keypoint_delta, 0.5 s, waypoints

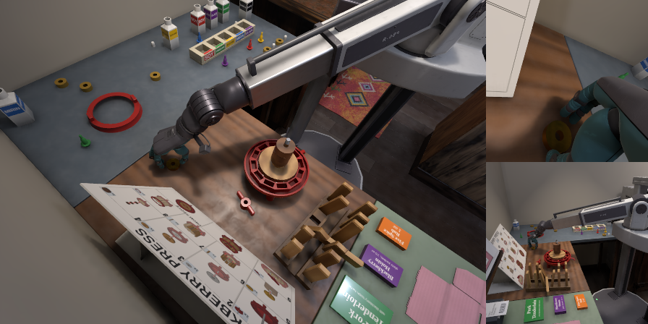R -150 621 373, 0 100 0, -98 0 -20, 45, tips 15 18 122, 24 78 123, 6 78 123, -9 31 78, -18 32 71. Base. Camera 641, 9 85 53, 99 -10 0

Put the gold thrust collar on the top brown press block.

R501505500488500497511500502t500504500i500490500m500492500r499500500l500501501
